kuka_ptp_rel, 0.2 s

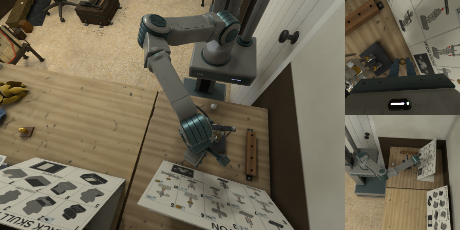R joints 49 69 84 90 118 -72 -29, 639 -8 924, 10 22 -97, 91 -42 0, 18. Torso joints 475. Base. Camera 760 -78 1526, -40 -11 -91, -21 98 -2

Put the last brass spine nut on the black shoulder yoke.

PTP_REL {A1 -2.75, A2 -3.06, A3 -0.41, A4 -3.10, A5 1.56, A6 -0.49, A7 8.10}
GRIP(0.1)
